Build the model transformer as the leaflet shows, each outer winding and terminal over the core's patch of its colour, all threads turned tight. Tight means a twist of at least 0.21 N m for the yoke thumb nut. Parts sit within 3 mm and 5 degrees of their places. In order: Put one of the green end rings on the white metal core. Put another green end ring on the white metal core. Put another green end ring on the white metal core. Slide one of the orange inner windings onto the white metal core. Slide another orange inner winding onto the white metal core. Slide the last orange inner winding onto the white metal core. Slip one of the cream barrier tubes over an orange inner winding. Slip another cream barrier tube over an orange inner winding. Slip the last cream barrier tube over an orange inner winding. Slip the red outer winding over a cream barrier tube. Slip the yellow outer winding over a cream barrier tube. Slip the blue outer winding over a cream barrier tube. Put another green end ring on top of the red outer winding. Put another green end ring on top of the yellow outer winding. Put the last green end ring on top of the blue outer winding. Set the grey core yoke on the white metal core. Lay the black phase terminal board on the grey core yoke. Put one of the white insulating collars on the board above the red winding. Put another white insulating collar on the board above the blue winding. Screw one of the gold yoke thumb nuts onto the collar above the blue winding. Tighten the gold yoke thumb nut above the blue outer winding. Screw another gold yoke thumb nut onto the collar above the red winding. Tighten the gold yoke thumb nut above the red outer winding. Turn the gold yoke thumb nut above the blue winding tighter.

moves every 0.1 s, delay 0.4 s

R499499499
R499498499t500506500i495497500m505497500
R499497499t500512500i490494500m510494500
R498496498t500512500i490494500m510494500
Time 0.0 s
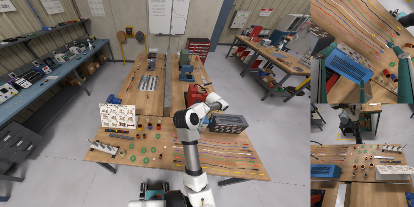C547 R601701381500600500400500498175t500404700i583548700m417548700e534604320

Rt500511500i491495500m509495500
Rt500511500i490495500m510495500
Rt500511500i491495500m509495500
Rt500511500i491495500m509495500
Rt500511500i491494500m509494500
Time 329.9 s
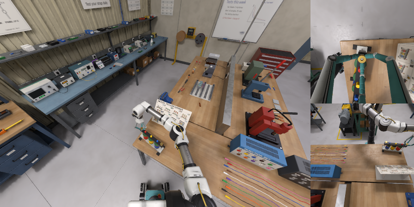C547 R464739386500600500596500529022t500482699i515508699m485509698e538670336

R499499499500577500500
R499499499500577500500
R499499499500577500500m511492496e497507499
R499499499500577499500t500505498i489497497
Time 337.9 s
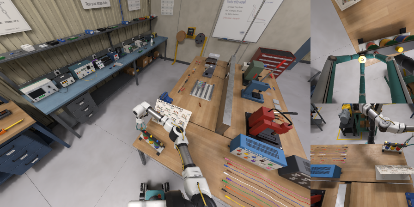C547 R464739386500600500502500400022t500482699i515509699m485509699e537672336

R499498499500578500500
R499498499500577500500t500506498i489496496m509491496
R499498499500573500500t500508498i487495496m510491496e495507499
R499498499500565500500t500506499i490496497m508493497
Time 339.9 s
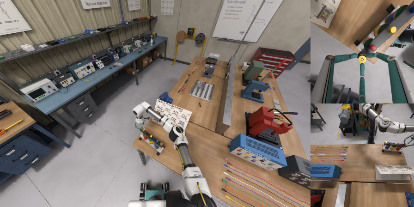C547 R463739386500600500470500405033t500477699i520511699m480512699e537673336

R499499499500422500500e498499500
R499499499500422500500
R499499498500422500500
R499499498500423500500
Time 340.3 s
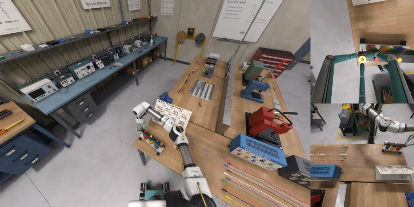C547 R464739386500600500559500419033t500477699i520511699m480512699e537670336

R499499499500423500500
R499499499500423500500
R499499499500422500500
R499499498500422500500
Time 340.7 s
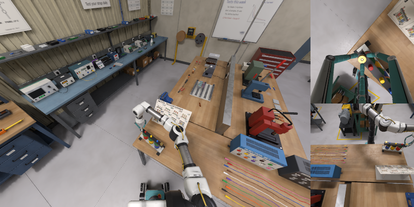C547 R464740386500600500598500480033t500477699i520511699m480512699e537670336

R499499499500422500500
R499499499500422500500
R499499499500423500500
R499498499500423500500
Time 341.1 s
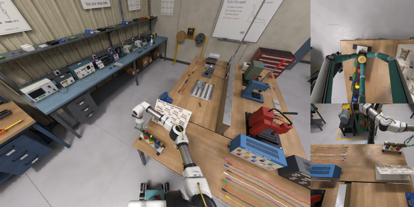C547 R463740386500600500581500559033t500477699i520511699m480512699e538669336

R500499498500427500500
R499499498500435500500
R499499498500454500500
hold
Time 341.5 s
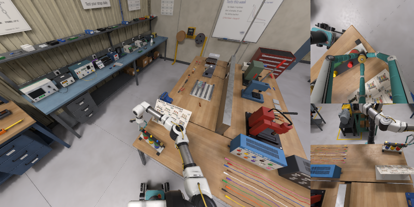C547 R463740386500600500510500599033t500477699i520511699m480512699e538668336

hold
hold
hold
hold
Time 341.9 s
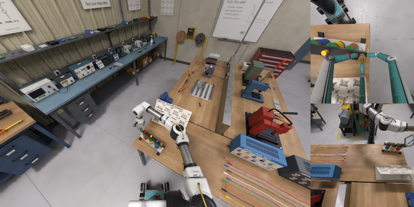C547 R464739386500600500446500584033t500477699i520511699m480512699e538667336

Rt500501500i497499500m502499500
Rt500507500i493496500m507496500
Rt500511500i490494500m510494500
Rt500510500i496498500m508495500
Rt500501499i495498498m503498498
Rt500505497i490494495m509495495
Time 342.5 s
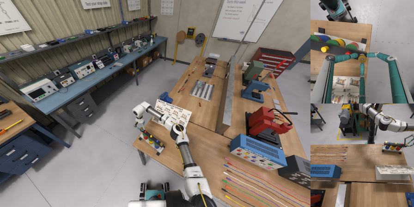C547 R464739386500600500443500582033t500477699i520511699m480511699e538667336

R499500499500503500500t500506496i488492494m510494494
R499499499500518500500t500507497i489493495m510494496
R499498499500537500500t500508498i489494496e498506499
R499498499500555500500i488495496
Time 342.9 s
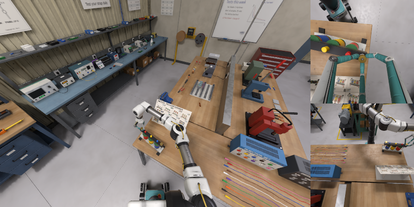C547 R463739386500600500443500582023t500482700i516509700m485509700e538667337

R499498499500567500500t500505499i490498498m506495498
R499498499500573500500
R499498499500576500500
R499499499500577500500
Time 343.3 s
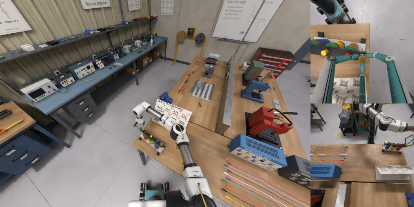C547 R463740386500600500456500590022t500482698i516507699m486509698e538667336

R500499498500578500500
R499499498500578500500
R499499498500578500500
R499499499500577499500
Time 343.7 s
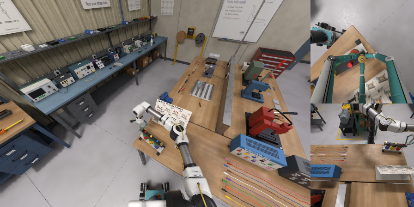C547 R463739386500600500529500596022t500481699i515508699m485509699e538668336

R499498499500577499500
R499498499500578500500
R499498498500578500500
R499498498500578500500i491498497m508493497e500507498
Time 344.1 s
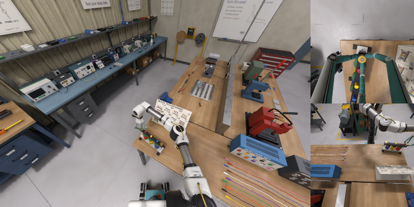C547 R463740386500600500591500543022t500482699i515508699m485509699e538669336

R499498498500578500500
R499499498500578500500
R499499498500578500500
R499498499500577500500
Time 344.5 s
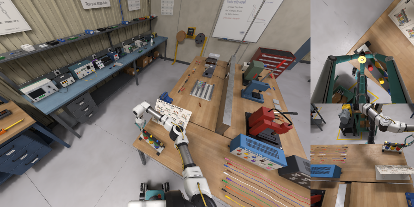C547 R464740386500600500592500461022t500482699i515508699m485509699e538670336

R499498499500577499500
R499498499500577499500
R499498499500578499500
R499498499500578500500
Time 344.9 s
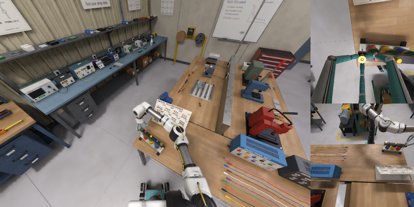C547 R463740386500600500533500406022t500482699i515508699m485509699e538672336

R499498499500578500500
R499498499501578500500e498509498
R499498499500577500500t500506498i489497496m510492496
R499498499500573500500t500507497i487496495m511491495
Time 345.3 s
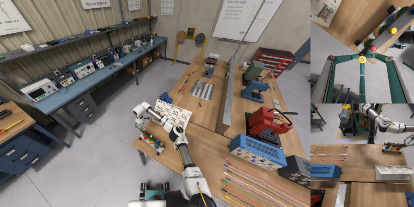C547 R464740386500600500452500412022t500482699i515508699m484509699e537673336

R499498499500565500500t500506498i490497496m509493496
R499499499500546500500t500502500i497499499m503498499
R499499499500523500500t500499500i501500500m499500500
R499499499500493500500t500498500i501501500m498501500
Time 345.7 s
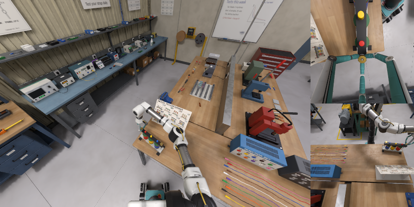C547 R464740386500600500403500477022t500482699i515508699m485509699e537675335

R499499499500467500500t500498500i501502500m498501500
R499499499500446500500t500498500i501502500m497501500
R499499499500434500500t500498500
R499499499501427500500i502502500m498501500
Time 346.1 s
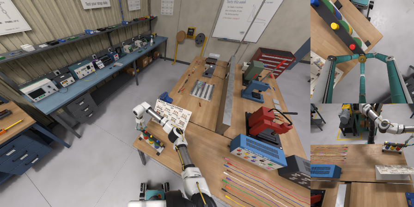C547 R463740386500600500405500532024t500481699i517508699m485510699e537677335

R499499499501424500500
R499499498501423500500t500499501i502501500m499501500
R500499498500423499500
R499499498500422499500
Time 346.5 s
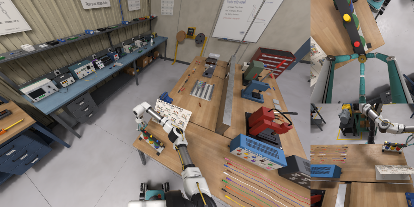C547 R463740386500600500401500488029t500479699i518510699m482511699e537675335

R499499499500422500500
R499499499500422500500
R500499499500423500500
R500499499500423500500
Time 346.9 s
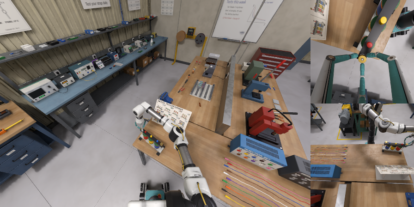C547 R463740386500600500441500419033t500477699i520511699m480512699e537673336

R499499499500422500500
R499499499500422500500
R499499498500422500500
R499499498500423500500e499499500
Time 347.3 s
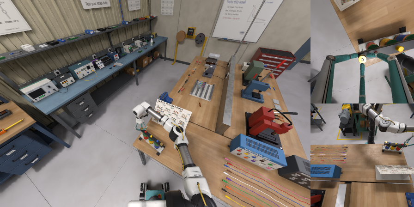C547 R464740386500600500521500402033t500477700i520511699m480512699e537671336

R499499498500423500500
R499499498500422500500
R499499499500422500500
R499499499500422500500
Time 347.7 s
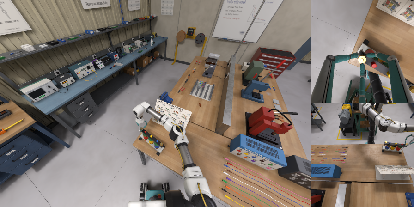C547 R464740386500600500587500450033t500477700i520511699m480512699e538670336

R499499499500423500500
R499499499500423500500
R499499499500422500500
R499499499500422500500
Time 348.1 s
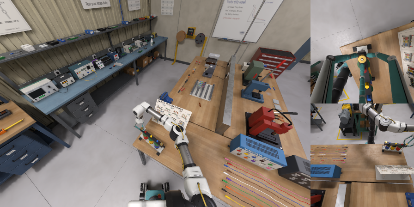C547 R464740386500600500595500531033t500477700i520511699m480512699e538669336

R499499499500423500500
R499499498500427500500
R499499498500435500500
R499499498500454500500
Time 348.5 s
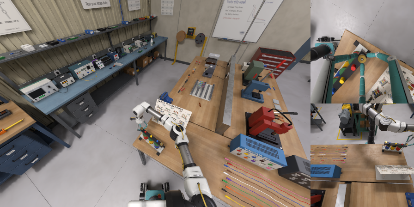C547 R464740386500600500541500591033t500477700i520511699m480512699e538668336

hold
R499499499
hold
hold
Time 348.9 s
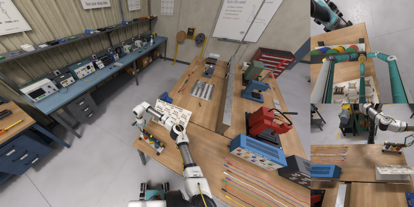C547 R464740386500600500456500590033t500477700i520511699m480512699e538667336

hold
Rt500503500i498499500m501499500
Rt500508500i493496500m506496500
Rt500512500i490494500m509494500
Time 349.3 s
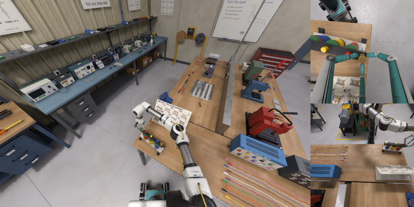C547 R464740386500600500444500583033t500477700i520511699m480512699e538667336

Rt500501500i491495500m509495500
Rt500504498i496498498m502499499
Rt500508496i491495495m507496496
R499499499500503500500t500512496i487493494m511494495
R499499499500518500500
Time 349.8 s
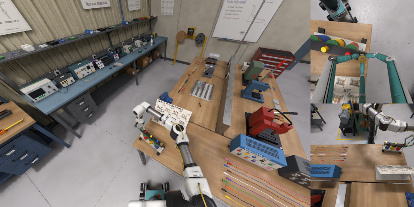C547 R464740386500600500443500582023t500482700i516509700m485509699e538667336

R499498499500537500500e499505499
R499498499500555500500
R499498499500567500500m509493496
R499498499500573500500
